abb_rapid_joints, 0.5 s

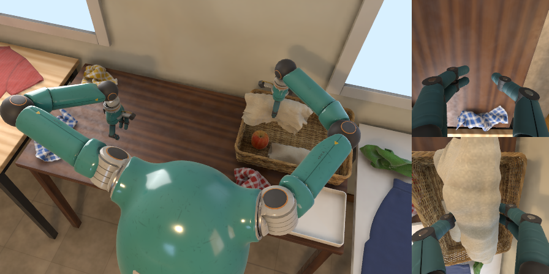R joints 94 53 -69 83 84 -86 50, 587 -177 982, 19 -1 -98, 98 1 19, 64, tips 0 -47 145, 12 33 147, -12 35 146. L joints 66 104 -69 125 -86 68 -142, 337 398 900, -1 0 -100, -100 1 1, 40, tips 0 29 145, 12 -28 147, -12 -28 146. Torso joints 467. Base. Camera -385 -152 2050, 56 15 -81, 28 -96 2
T_ROB_R: MoveAbsJ [94.5,53.1,-69.4,83.2,84.2,-85.7,49.8], vmax, fine, tool0;
T_ROB_R: g_MoveTo 64.0;
T_ROB_R: Set_thumb [0.0,-47.2,145.4];
T_ROB_R: Set_index [11.5,32.6,146.8];
T_ROB_R: Set_middle [-11.5,35.2,146.1];
T_ROB_L: MoveAbsJ [66.1,104.0,-69.1,124.9,-86.4,68.2,-142.2], vmax, fine, tool0;
T_ROB_L: g_MoveTo 39.9;
T_ROB_L: Set_thumb [0.0,29.1,145.4];
T_ROB_L: Set_index [11.5,-27.7,146.6];
T_ROB_L: Set_middle [-11.5,-28.1,146.4];
Set_torso [466.8];
Set_base [0.0,0.0,0.0];

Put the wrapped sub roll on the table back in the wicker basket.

T_ROB_R: MoveAbsJ [90.8,56.8,-67.8,72.1,81.9,-80.0,34.6], vmax, fine, tool0;
T_ROB_R: g_MoveTo 49.1;
T_ROB_R: Set_thumb [0.0,-39.7,145.2];
T_ROB_R: Set_index [11.5,26.2,145.9];
T_ROB_R: Set_middle [-11.5,31.2,145.7];
T_ROB_L: Set_thumb [0.0,29.5,145.3];
T_ROB_L: Set_index [11.5,-27.8,146.5];
T_ROB_L: Set_middle [-11.5,-28.2,146.4];
Set_base [-0.1,0.2,0.0];
